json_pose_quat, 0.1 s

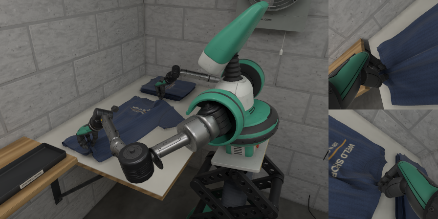R 574 -351 854, 1 0 -100, 97 -23 1, 0, tips 12 36 124, 20 44 123, 5 44 122, -13 48 122, -27 49 110. L 602 258 863, 3 -3 -100, -100 1 -3, 0, tips 17 -40 123, 21 -55 126, 3 -53 125, -13 -47 122, -28 -49 109. Base. Camera -142 969 1563, 41 -78 -47, -88 -47 1
{"right": {"position": [0.574, -0.351, 0.854], "rotation": [0.004, 0.784, 0.620, 0.006], "gripper": 0.000, "thumb": [0.012, 0.036, 0.124], "index": [0.020, 0.044, 0.123], "middle": [0.005, 0.044, 0.122], "ring": [-0.013, 0.048, 0.122], "little": [-0.027, 0.049, 0.110]}, "left": {"position": [0.602, 0.258, 0.863], "rotation": [0.000, -0.705, 0.709, -0.024], "gripper": 0.000, "thumb": [0.017, -0.040, 0.123], "index": [0.021, -0.055, 0.126], "middle": [0.003, -0.053, 0.125], "ring": [-0.013, -0.047, 0.122], "little": [-0.028, -0.049, 0.109]}, "base": [0.000, 0.000, 0.000]}

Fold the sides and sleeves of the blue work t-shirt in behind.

{"right": {"position": [0.585, -0.350, 0.869], "rotation": [0.009, 0.781, 0.624, 0.015], "thumb": [0.021, 0.079, 0.101], "index": [0.019, 0.028, 0.114], "middle": [0.005, 0.038, 0.119]}, "left": {"position": [0.606, 0.259, 0.869], "rotation": [0.001, -0.705, 0.709, -0.029], "thumb": [0.021, -0.078, 0.101], "index": [0.019, -0.031, 0.114], "middle": [0.005, -0.042, 0.120]}}
